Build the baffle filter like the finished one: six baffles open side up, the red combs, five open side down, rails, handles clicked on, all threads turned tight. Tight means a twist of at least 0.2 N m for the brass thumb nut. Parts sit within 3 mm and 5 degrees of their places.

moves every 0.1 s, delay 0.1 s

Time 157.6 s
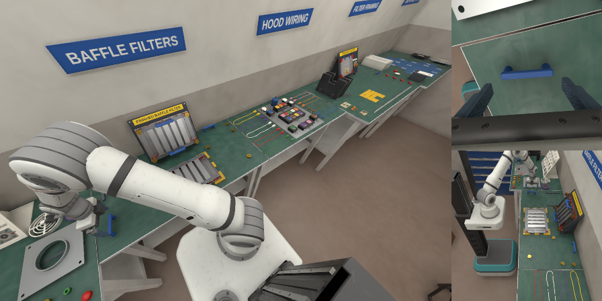C550 R368675295500600501456500590108e434551288

R500500499
hold
R500501500
R500506501
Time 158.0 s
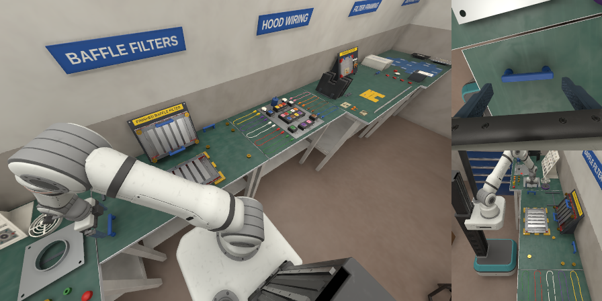C550 R368675295500600500456499590108e434551287

R500513501500501500500
R499519501
R499521501
R500519500
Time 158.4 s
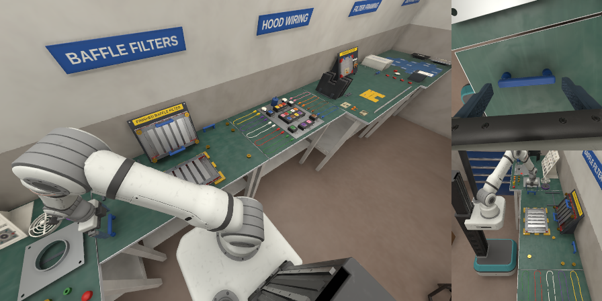C550 R368681295500600500457500590108e432554288

R501514500
R501508500
hold
hold
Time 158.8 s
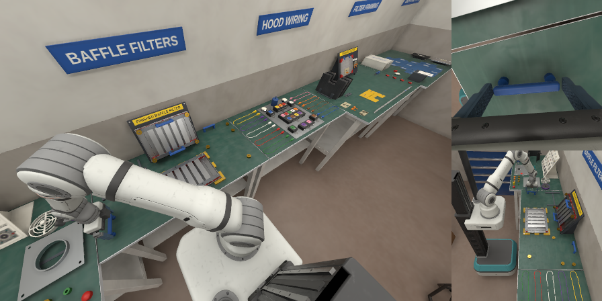C550 R368686295500600500457500590108e429558288

R500499500500500500472
hold
hold
hold
hold
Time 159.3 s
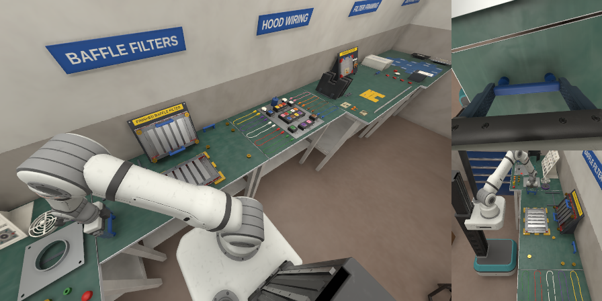C550 R368686295500600500457500590098e429558288

hold
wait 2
R500491500
R501482502500499500500
R509479511500493500500
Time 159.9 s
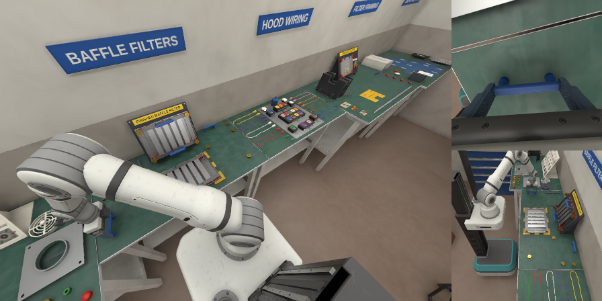C550 R368685295500600500457500590097e430557288

R518483521499487500500
R524488529499483500500
R525493531500482500500
R526496531501481500500
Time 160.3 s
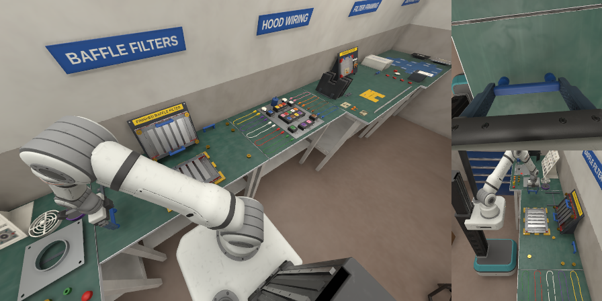C550 R374678303499600500443500582097e436550292

R526496531500481500500
R526495532500481500500
R526496532500481500500
R526496531501481500500
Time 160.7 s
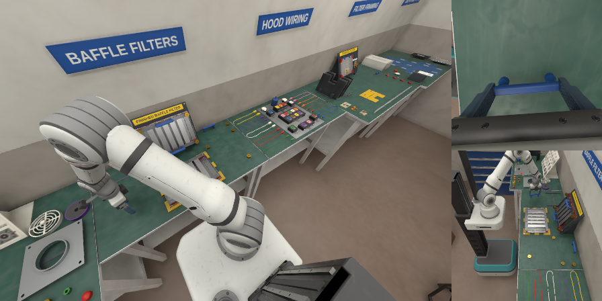C550 R384676314499600500425500566097e442545300

R526496531501481499500
R526496531500481499500
R525496531500481500500
R526496531500481500500
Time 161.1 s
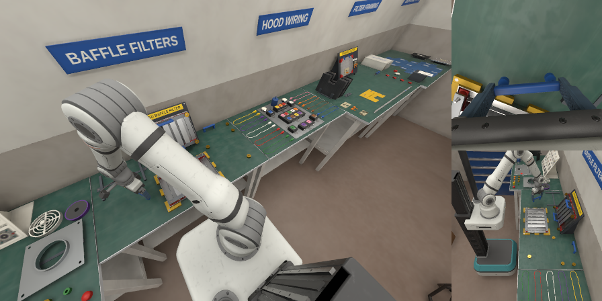C550 R396674329500600500408500539097e448542307

R526495531500481500500
R526496531500481500500
R526496531500481500500
R526496531501481500500
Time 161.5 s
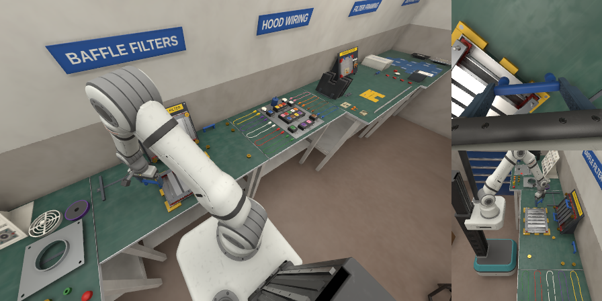C550 R407673342499600500401499512097e455539314

R526496531501481500500
R526496531500481500500
R525496531500481500500
R525496531500481500500
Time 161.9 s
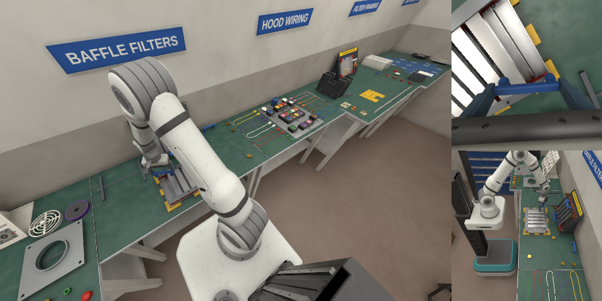C550 R419671356499600500401499484097e461538321

R526496531501481500500
R526496531501481500500
R524496530501482500500
R519497523500486500500
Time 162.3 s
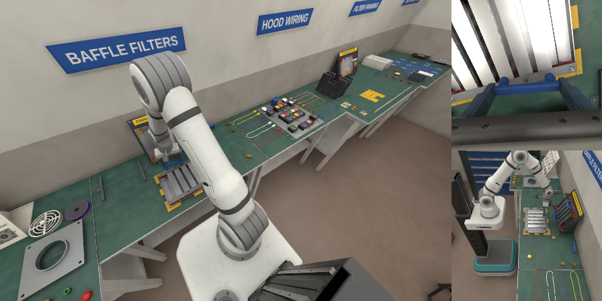C550 R430670369499600500409499458097e468537327

R513498515500491499500
R506499507
hold
R500500500500500500500
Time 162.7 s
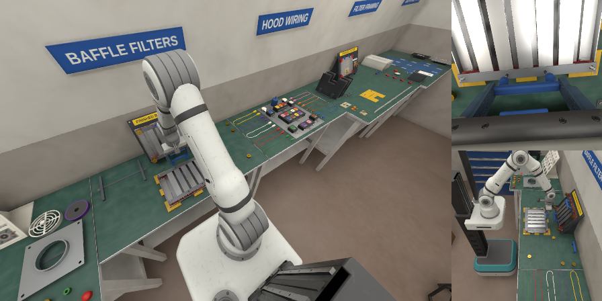C550 R436669376500600500417500445097e471538330

hold
hold
R500505500
R500511501
R500514501
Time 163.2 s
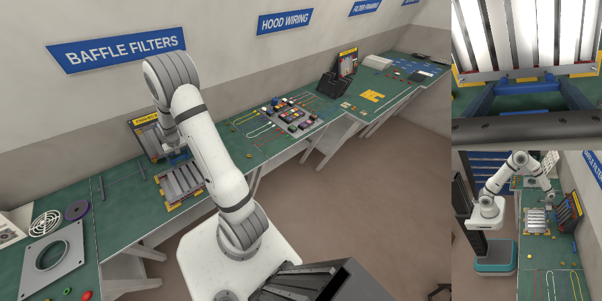C550 R435670376500600500417500445097e471538331

R500513501
hold
R500502500
hold
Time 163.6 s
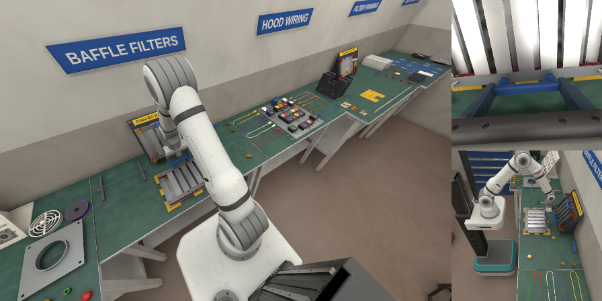C550 R435675377500600500417500445097e469541333

hold
R500501500
R501503500
R501505500
R500506500
R500506500
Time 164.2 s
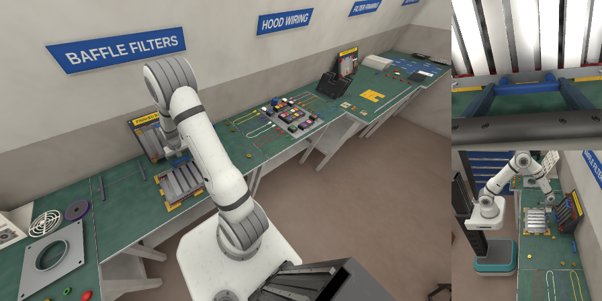C550 R436676377500600500417500445097e469542334

R500506500
R500504499
R500500500
hold
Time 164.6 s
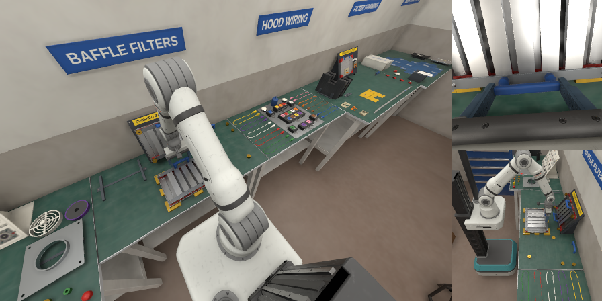C550 R435677377500600501417500445097e468543335

R500500500
hold
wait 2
R500504499
R500508499
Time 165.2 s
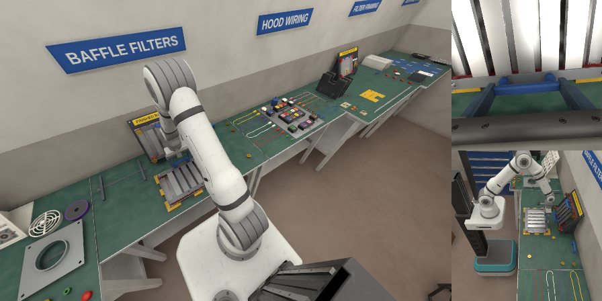C550 R436677377500600500417500445097e468543334

R500511499
R500515500
hold
R500514500
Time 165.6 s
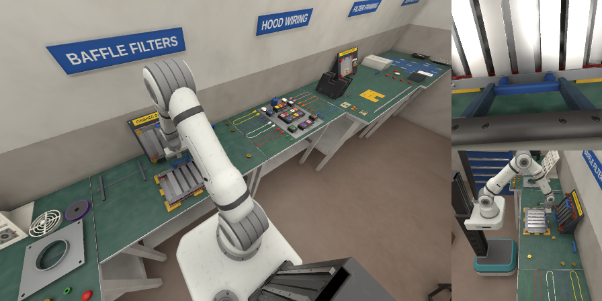C550 R435678377500600501417501445097e467543335

R500511500
R500508500
R500504500
R500501500500500501500
